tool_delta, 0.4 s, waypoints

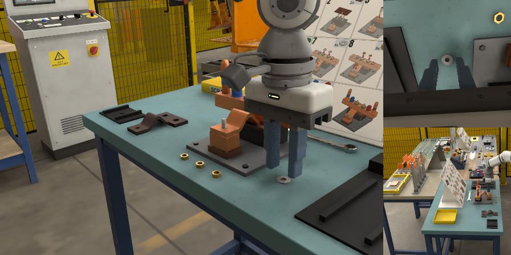R 117 241 452, 0 100 0, -61 0 79, 29. Base. Camera 1120, -2 36 93, 100 6 0

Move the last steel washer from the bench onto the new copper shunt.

R499500517500500500500 B500500500
